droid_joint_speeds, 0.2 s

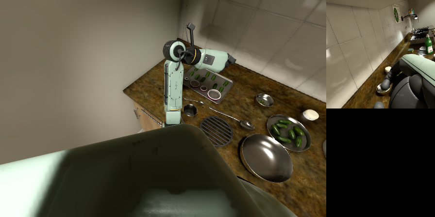R joints -77 37 112 -71 -105 91, 428 497 1141, 66 46 -59, 65 -74 15, 16, tips 22 32 129, 23 81 130, 8 53 89, -14 48 80. Torso joints 560. Base. Head 76 58. Camera 46 67 1526, 13 51 -85, 97 -24 0

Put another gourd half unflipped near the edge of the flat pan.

[0.00, 0.00, 0.01, 0.00, 0.00, 0.00, 0.86, 0.000, 0.000, 0.000, 0.000, 0.000, 0.000, 0.000, 0.000, 0.000, 0.000, 0.000, 0.000, 0.000, 0.006, 0.000, 0.11, 0.00, 0.00]
